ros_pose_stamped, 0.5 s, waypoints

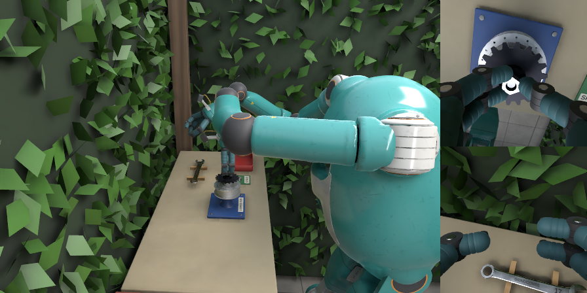R 553 -335 191, 77 21 -60, 26 -96 0, 40, tips 0 -29 130, 12 28 130, -12 28 130. L 400 -142 135, 0 1 -100, 15 -99 -1, 7, tips 0 13 144, 12 -9 145, -12 -13 146. Base. Camera 355 895 652, 6 -92 -39, -100 -6 -1
right_pose: {position: {x: 0.5526, y: -0.3352, z: 0.1914}, orientation: {x: -0.886, y: -0.118, z: -0.443, w: 0.061}}
right_gripper: {position: 0.0399}
right_thumb: {thumb_x: 0.0000, thumb_y: -0.0292, thumb_z: 0.1295}
right_index: {index_x: 0.0115, index_y: 0.0278, index_z: 0.1303}
right_middle: {middle_x: -0.0115, middle_y: 0.0278, middle_z: 0.1303}
left_pose: {position: {x: 0.4001, y: -0.1418, z: 0.1353}, orientation: {x: -0.997, y: -0.074, z: -0.002, w: 0.006}}
left_gripper: {position: 0.0066}
left_thumb: {thumb_x: 0.0000, thumb_y: 0.0129, thumb_z: 0.1443}
left_index: {index_x: 0.0115, index_y: -0.0089, index_z: 0.1452}
left_middle: {middle_x: -0.0115, middle_y: -0.0128, middle_z: 0.1455}
base: {forward: 0.0000, left: 0.0000, turn_left: 0.000}

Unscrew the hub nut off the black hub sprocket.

right_pose: {position: {x: 0.5523, y: -0.3351, z: 0.1918}, orientation: {x: -0.886, y: -0.118, z: -0.444, w: 0.061}}
right_gripper: {position: 0.0402}
right_thumb: {thumb_x: 0.0000, thumb_y: -0.0298, thumb_z: 0.1295}
right_index: {index_x: 0.0115, index_y: 0.0281, index_z: 0.1304}
right_middle: {middle_x: -0.0115, middle_y: 0.0281, middle_z: 0.1304}
left_pose: {position: {x: 0.4002, y: -0.1410, z: 0.1364}, orientation: {x: -0.810, y: -0.586, z: -0.002, w: 0.003}}
left_gripper: {position: 0.0000}
left_thumb: {thumb_x: 0.0000, thumb_y: 0.0022, thumb_z: 0.1394}
left_index: {index_x: 0.0115, index_y: -0.0039, index_z: 0.1432}
left_middle: {middle_x: -0.0115, middle_y: -0.0050, middle_z: 0.1426}
base: {forward: 0.0000, left: 0.0001, turn_left: 0.000}
